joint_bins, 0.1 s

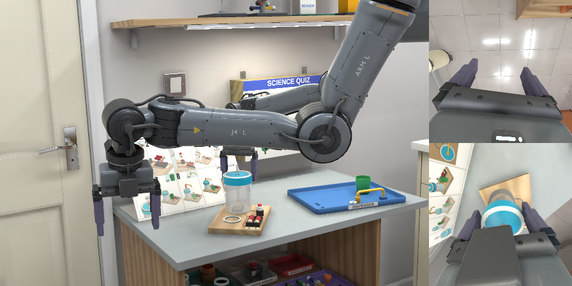R joints 31 2 11 50 22 -80 57, 576 -341 129, 0 0 -100, -100 -4 0, 91. L joints 20 2 20 82 23 -98 86, 527 393 229, 11 -12 -99, -78 -63 -1, 94. Torso joints 644. Base. Camera -10 1195 570, 39 -90 -20, -92 -39 -4

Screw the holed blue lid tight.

128 125 131 128 145 130 145 221 128 128 128 128 128 128 128 255 128 128 128 128
